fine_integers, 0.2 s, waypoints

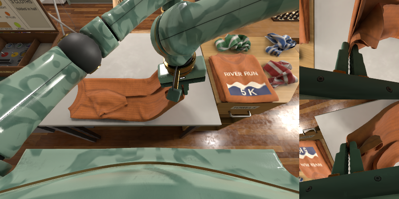R 336 -108 1006, 0 -29 -96, 1 96 -29, 5. L 544 -109 1006, 2 -28 -96, 2 96 -28, 5. Base. Head 0 63. Camera 133 0 1344, 45 0 -89, 0 -100 0
33608,-10796,100630,213,31034,-4666,527,54406,-10889,100631,228,30919,-4464,487,0,0,0,16,10990

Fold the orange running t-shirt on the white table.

33567,-9822,98091,348,31092,-4397,702,54462,-9905,98076,228,30945,-4329,683,4,16,1,16,10987
